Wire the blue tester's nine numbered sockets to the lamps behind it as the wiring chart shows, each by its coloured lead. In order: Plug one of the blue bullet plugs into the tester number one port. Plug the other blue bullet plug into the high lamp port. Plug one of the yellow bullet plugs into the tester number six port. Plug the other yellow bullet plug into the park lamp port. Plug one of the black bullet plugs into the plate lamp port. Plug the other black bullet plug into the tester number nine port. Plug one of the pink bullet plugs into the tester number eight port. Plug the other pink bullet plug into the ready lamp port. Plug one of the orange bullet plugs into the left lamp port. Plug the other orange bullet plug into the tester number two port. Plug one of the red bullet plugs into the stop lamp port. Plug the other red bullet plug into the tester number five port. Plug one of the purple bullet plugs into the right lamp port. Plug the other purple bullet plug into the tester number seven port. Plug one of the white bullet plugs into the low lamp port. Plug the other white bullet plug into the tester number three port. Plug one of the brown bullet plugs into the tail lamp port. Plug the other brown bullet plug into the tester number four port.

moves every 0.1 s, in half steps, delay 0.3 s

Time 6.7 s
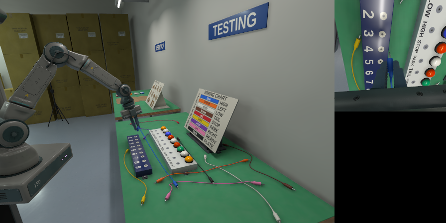C516 R449597502528595488585482550010e368492477

R483506565465494486500
R483514562463494487500
R487526554466494488500
R490536544467494489500
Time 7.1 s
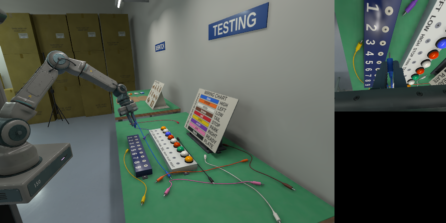C516 R443597518539584463580488559010e360504494

R493540528473496490500
R496540518478496494500
R499536508486498495500
R500532503493498498500
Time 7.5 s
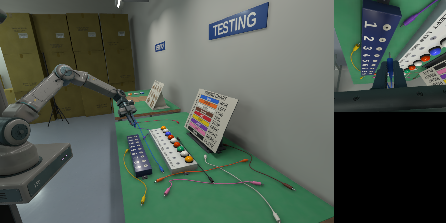C516 R441603527546571448577496563010e357521506

R500520500
R500506500500500500500
hold
hold
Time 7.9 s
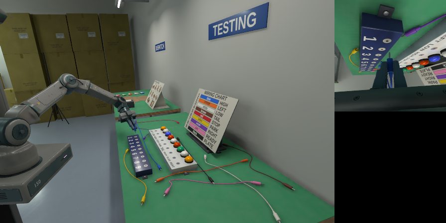C516 R441610528549565442576499565010e356529510

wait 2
R498510497
R495520496
R495522496
R499518498
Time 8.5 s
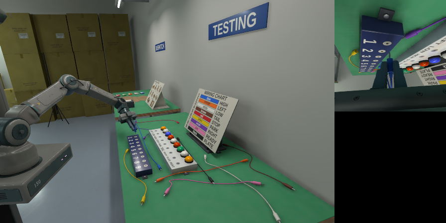C516 R440612528549565442577499564010e357529510

R502518499
R502520499
R500526500501500502500
R500534500
